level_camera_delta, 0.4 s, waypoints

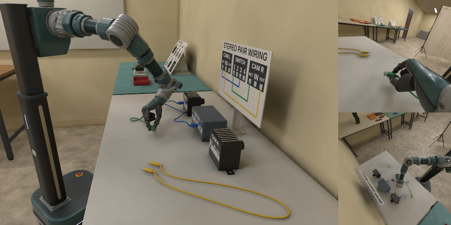R -63 426 888, 8 86 -51, -82 -23 -53, 0, tips 24 51 119, 22 72 127, 5 40 64, -10 37 58, -21 38 54. Base. Camera 463, 0 37 93, 100 0 0

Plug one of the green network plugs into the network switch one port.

R511461503531468467500t500513493i499485497m500500500r499500501l501500501 B500500500
